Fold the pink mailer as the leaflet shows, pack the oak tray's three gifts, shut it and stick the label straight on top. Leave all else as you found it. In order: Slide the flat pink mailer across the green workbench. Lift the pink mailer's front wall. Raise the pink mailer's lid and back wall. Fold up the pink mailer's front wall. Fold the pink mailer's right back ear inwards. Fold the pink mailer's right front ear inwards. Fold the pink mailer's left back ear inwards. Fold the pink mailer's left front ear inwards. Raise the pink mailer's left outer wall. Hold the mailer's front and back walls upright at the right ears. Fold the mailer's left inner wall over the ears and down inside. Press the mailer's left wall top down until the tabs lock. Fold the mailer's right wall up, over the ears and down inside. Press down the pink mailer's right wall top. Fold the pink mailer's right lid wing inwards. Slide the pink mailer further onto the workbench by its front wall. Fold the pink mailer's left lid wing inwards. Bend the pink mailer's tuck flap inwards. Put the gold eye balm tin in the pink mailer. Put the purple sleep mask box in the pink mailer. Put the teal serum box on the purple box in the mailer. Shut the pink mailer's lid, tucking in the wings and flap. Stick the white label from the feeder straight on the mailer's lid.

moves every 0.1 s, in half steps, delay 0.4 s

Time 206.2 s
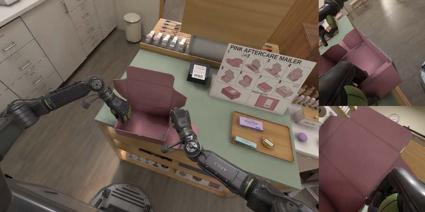C556 R523659341485579560481438576000t521544580i517548624m506543575r490540566l478539560e581603242 L462674341497599489407502538004t516460624i521439625m504442625r488444621l472441609e379631319

R498508492
R497508489
R497508489
hold
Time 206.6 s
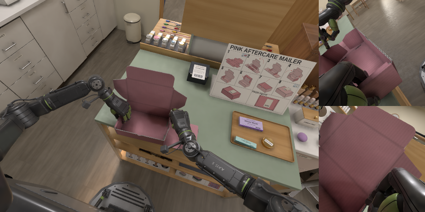C556 R523661341485578560481438576000t521544580i517549625m506543575r490540566l478539560e580605242 L462674341497599489407502538004t516460624i521439625m504442625r488444621l472441609e379630319

hold
Ri500498499
hold
Lt501482492i500508497m500506497r501504498
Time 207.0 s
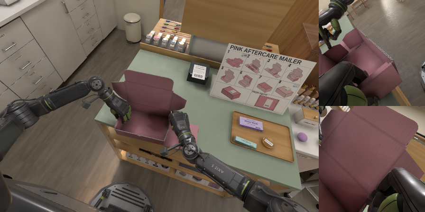C556 R523662339485578560481438576000t521544580i517549625m506543575r490540566l478539560e581605241 L462674341497599489407502538004t516460624i521439625m504442625r488444621l472441609e379631319

R499502497i500497499 L498502499t501478490i500511496m500507496
R499498497i501496499
R498486496i501495499 L498504499t501478490m500507497
R495474492i501497499e504476500 L498506499
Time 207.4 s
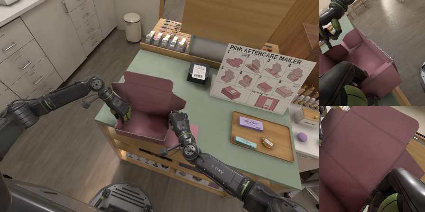C556 R523662339485578560481438576000t521544580i517549625m506543575r490540566l478539560e581605241 L462674341497599489407502538004t516460624i521439625m504442625r488444621l472441609e379631319

R485462483503502499500i499500500
R469456474504502500500i499503501
R442460457508504503500
R419468442512506503500
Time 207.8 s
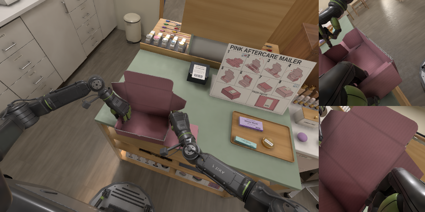C556 R523660338485579560481438576000t521544580i518545623m506543575r490540566l478539560e581603240 L462674341497599489407502538004t516460624i522440625m504442624r488445621l472441609e379631319

R398480436513508501500e481538542
R387488443515510502500e461558573
R379498452517512503500e436586594
R375506459515514502500e408610598
